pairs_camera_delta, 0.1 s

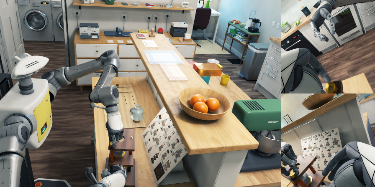R -123 317 1021, -31 -1 95, 95 -9 31, 19, tips 16 33 134, 25 69 135, 6 68 135, -11 69 131. L -136 234 1185, -10 85 51, -42 -50 75, 17, tips 15 -27 134, 16 -74 136, 7 -47 71, -11 -46 63. Base. Camera 1888, 8 -86 -50

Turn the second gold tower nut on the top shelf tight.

R: position x=+0 y=+0 z=+0 rotation rx=-0.1 ry=+0.0 rz=+0.0 grip=+1 thumb thumb_x=+0 thumb_y=+0 thumb_z=+0 index index_x=+0 index_y=+0 index_z=+0 middle middle_x=+0 middle_y=+0 middle_z=+0 ring ring_x=+0 ring_y=+0 ring_z=+0 | L: position x=+0 y=+1 z=-1 rotation rx=+1.9 ry=-23.7 rz=-14.6 grip=-1 thumb thumb_x=+0 thumb_y=+0 thumb_z=+0 index index_x=+0 index_y=+0 index_z=+0 middle middle_x=-1 middle_y=+1 middle_z=+6 ring ring_x=+0 ring_y=+2 ring_z=+6 | base forward=+0 left=+0 turn_left=+0.0
